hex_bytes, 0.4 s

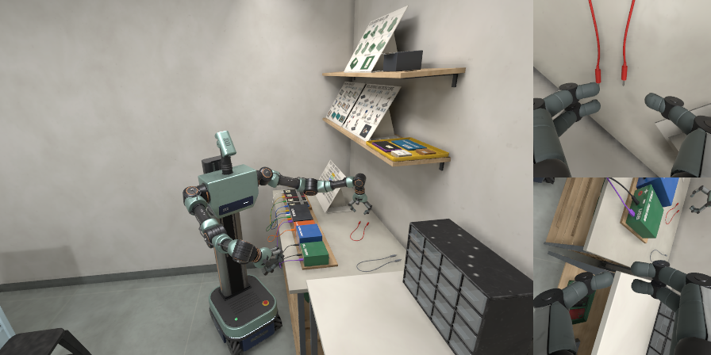R -13 792 1014, 55 67 49, 58 -73 35, 20, tips 0 -19 130, 12 18 130, -12 18 130. L 537 891 1596, 8 99 9, -85 2 53, 51, tips 0 35 134, 12 -33 133, -12 -33 133. Base. Camera 1800, -3 35 93, 100 8 0

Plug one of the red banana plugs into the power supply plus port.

800800800800800800D8280080080080080080080080080082B80F8F58E18017E0C808007B37EE8008567F88008697FE800800800
